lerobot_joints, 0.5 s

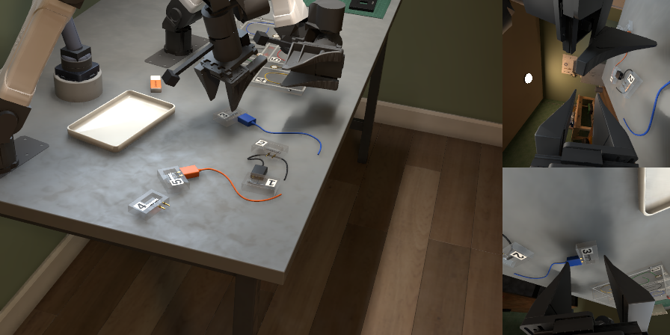R joints 53 30 82 50 84 -20, 323 48 53, 10 31 -95, -96 29 -1, 59. L joints 6 34 122 -67 16 90, 440 86 125, 18 -98 0, 1 0 -100, 34. Camera 948 -1091 746, -36 75 -55, 88 47 5
{"right_j1.pos": 52.5, "right_j2.pos": 29.7, "right_j3.pos": 82.1, "right_j4.pos": 50.2, "right_j5.pos": 83.9, "right_j6.pos": -20.1, "right_grip.pos": 79, "left_j1.pos": 5.6, "left_j2.pos": 33.9, "left_j3.pos": 122.4, "left_j4.pos": -67.2, "left_j5.pos": 16.0, "left_j6.pos": 90.4, "left_grip.pos": 45}

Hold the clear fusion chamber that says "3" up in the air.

{"right_j1.pos": 52.9, "right_j2.pos": 31.7, "right_j3.pos": 88.1, "right_j4.pos": 41.7, "right_j5.pos": 84.0, "right_j6.pos": -20.7, "right_grip.pos": 79, "left_j1.pos": 5.6, "left_j2.pos": 33.9, "left_j3.pos": 122.4, "left_j4.pos": -67.2, "left_j5.pos": 16.0, "left_j6.pos": 90.4, "left_grip.pos": 45}
